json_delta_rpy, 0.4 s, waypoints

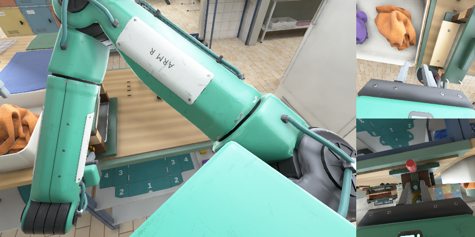R 496 -40 70, 75 -44 -50, 51 86 1, 23. L 705 48 240, 1 -1 -100, -51 -86 0, 34. Base. Head -44 47. Camera 113 -54 534, 49 -47 -74, -69 -72 0

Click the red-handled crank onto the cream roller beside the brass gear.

{"right": {"position": {"x": 3.4, "y": -1.4, "z": 0.1}, "rotation": {"roll": 0.0, "pitch": -0.1, "yaw": 0.1}, "grip": 0.00}, "left": {"position": {"x": 0.9, "y": 0.0, "z": -0.5}}}
